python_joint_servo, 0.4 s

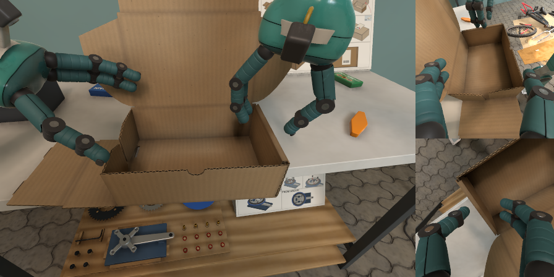R joints 64 52 -53 115 72 -91 11, 418 -132 891, 8 11 -99, 51 85 14, 49, tips 0 -34 145, 12 33 147, -12 33 147. L joints 36 41 -22 97 100 -72 16, 443 80 906, -3 -87 -50, -97 15 -20, 126, tips 0 73 146, 12 -70 148, -12 -69 148. Torso joints 480. Base. Head -8 39. Camera 193 -12 1045, 77 -11 -63, -14 -99 0
right.servo_j([1.111, 0.901, -0.930, 2.005, 1.261, -1.583, 0.200])
right.gripper.move(0.049)
right.move_thumb(0.000, -0.034, 0.145)
right.move_index(0.012, 0.033, 0.147)
right.move_middle(-0.012, 0.033, 0.147)
left.servo_j([0.635, 0.710, -0.385, 1.686, 1.743, -1.263, 0.272])
left.gripper.move(0.126)
left.move_thumb(0.000, 0.073, 0.146)
left.move_index(0.012, -0.070, 0.148)
left.move_middle(-0.012, -0.069, 0.148)
torso.move(0.480)
base.move(0.000, 0.000, 0.000)
head.move(-0.142, 0.679)

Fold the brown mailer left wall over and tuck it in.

right.servo_j([1.056, 0.896, -0.857, 1.965, 1.307, -1.537, 0.406])
right.gripper.move(0.050)
right.move_index(0.012, 0.034, 0.146)
left.servo_j([0.556, 0.829, -0.340, 1.808, 1.663, -1.262, 0.080])
left.move_thumb(0.000, 0.075, 0.146)
left.move_index(0.012, -0.074, 0.146)
left.move_middle(-0.012, -0.074, 0.146)
